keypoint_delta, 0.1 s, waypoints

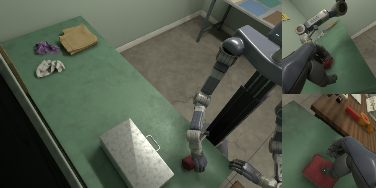R 448 1187 383, -4 100 5, 59 7 -80, 36, tips 15 22 124, 21 73 125, 4 73 125, -13 73 122, -28 75 109. L 647 1118 342, -34 88 33, 63 47 -62, 45, tips 15 -17 124, 21 -77 125, 4 -77 125, -13 -77 121, -28 -79 109. Base. Camera 2041, 8 80 59, 100 -10 0

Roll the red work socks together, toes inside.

R494486510508503491511496481t500497500i500502500m500502500r500502500l501502500 L499499501498498501504504496t500500500i500500500m500500500r500500500l500500500 B500500500
